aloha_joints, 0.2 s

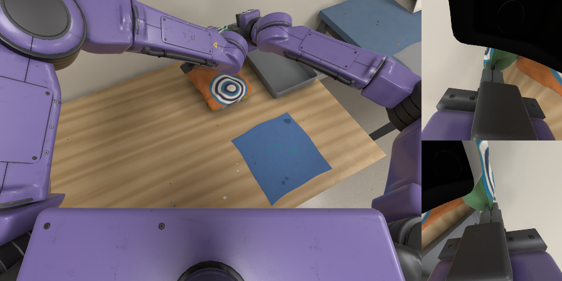R joints 81 38 93 92 -125 -45 -31, 695 -72 214, 77 38 -52, 46 23 86, 6. L joints 116 -2 49 85 -90 -90 57, 637 40 207, 77 38 -52, -46 -23 -86, 6. Torso joints 742. Base. Head 0 66. Camera 110 0 655, 41 0 -91, 0 -100 0
[2.020, -0.035, 0.864, 1.479, -1.572, -1.564, 0.996, 0.06, 1.415, 0.666, 1.617, 1.601, -2.180, -0.777, -0.543, 0.07, 0.742, 0.000, 0.000, 0.000, 0.002, 1.153]

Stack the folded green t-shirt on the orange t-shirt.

[2.024, -0.079, 0.858, 1.534, -1.540, -1.610, 1.095, 0.05, 1.363, 0.762, 1.618, 1.736, -2.288, -0.778, -0.454, 0.04, 0.742, 0.000, 0.000, 0.000, 0.002, 1.151]
